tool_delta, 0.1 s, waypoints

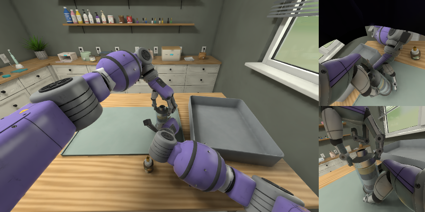R 10 406 411, -39 65 65, 80 -10 59, 57, tips 16 10 124, 24 77 126, 7 87 125, -10 43 56. L 13 313 409, 0 100 0, -88 0 47, 51, tips 15 -13 124, 24 -79 125, 7 -79 125, -10 -43 56. Base. Head 1 35. Camera 436, 0 58 81, 100 0 0

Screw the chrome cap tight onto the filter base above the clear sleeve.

R496500502500499500485t498528495i498487498m499485498r500499501 L500501499500500494499t501501500i500499500m500499500r500500500 B500500500 E497495
